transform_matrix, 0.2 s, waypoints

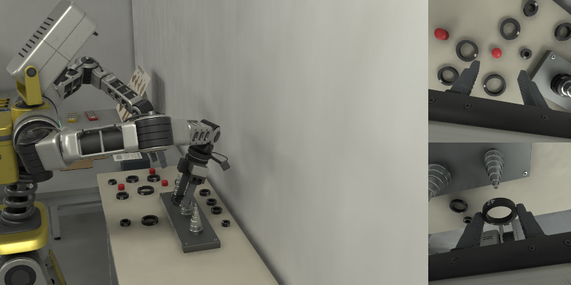R 430 -158 139, -36 2 -93, -3 -100 -1, 55. L 453 237 103, 25 6 -97, 24 -97 0, 64. Base. Camera 51 -1527 813, 31 89 -33, 94 -33 0
right matrix: 0.932 -0.035 -0.361 0.430 -0.030 -0.999 0.019 -0.158 -0.362 -0.006 -0.932 0.139; gripper: 0.055
left matrix: 0.939 0.241 0.247 0.453 0.234 -0.970 0.057 0.237 0.253 0.004 -0.967 0.103; gripper: 0.064
base: 0.000 0.000 0.000

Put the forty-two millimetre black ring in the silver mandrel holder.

right matrix: 0.931 -0.060 -0.359 0.463 -0.057 -0.998 0.018 -0.163 -0.360 0.004 -0.933 0.148; gripper: 0.045
left matrix: 0.918 0.258 0.301 0.448 0.245 -0.966 0.080 0.279 0.312 0.001 -0.950 0.075
